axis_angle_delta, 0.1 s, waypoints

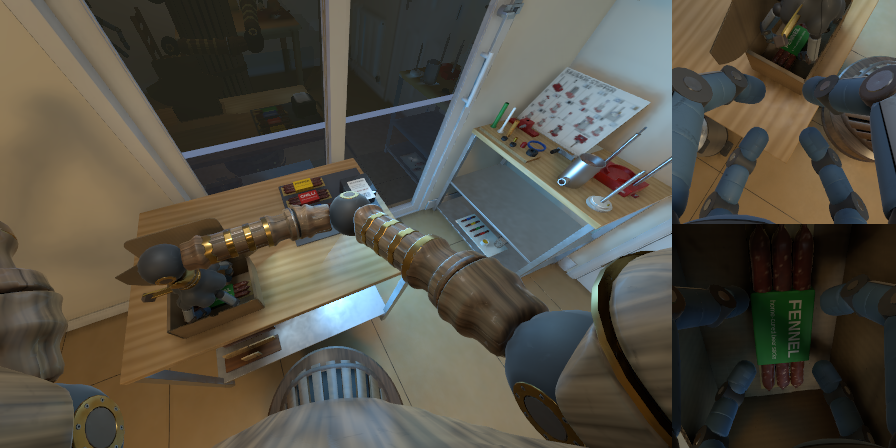R 403 323 44, 13 4 -99, 86 -51 10, 84, tips 0 -52 178, 52 1 179, 2 51 178, -52 -1 178. L 247 526 311, 50 -50 -71, -15 -85 50, 50, tips 0 35 179, 35 0 179, 0 -35 179, -34 0 178. Base. Camera 108 -5 757, 58 -8 -81, -13 -99 0

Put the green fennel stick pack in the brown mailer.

right position: -0.1 -1.0 6.0; rotation: 0.95 0.22 -0.21 0.3; gripper: 8.5; thumb: 0.0 -0.1 0.0; index: 0.1 0.0 0.0; middle: 0.0 0.1 0.0; ring: -0.1 0.0 0.0
left position: 0.0 0.0 0.0; rotation: -0.24 0.72 -0.66 0.2; gripper: 5.0; thumb: 0.0 0.0 0.0; index: 0.0 0.0 0.0; middle: 0.0 0.0 0.0; ring: 0.0 0.0 0.0
base: 0.0 0.0 0.0
